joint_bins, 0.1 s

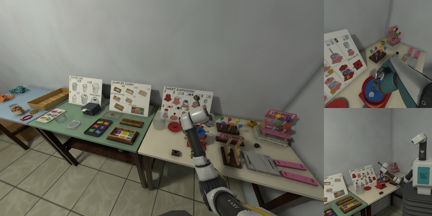R joints 25 14 103 -27 -99 96, 515 -423 204, 53 -8 -84, -15 -99 0, 7, tips 15 31 124, 16 62 125, 7 45 63, -10 43 56, -22 42 51. Torso joints 364. Base. Camera 90 -27 681, 78 -22 -59, -27 -96 1

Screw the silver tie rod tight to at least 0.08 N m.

124 146 134 164 133 101 29 128 127 128 128 128 128 128 128 128 128 128 128 128 128 128 128 128 128 128
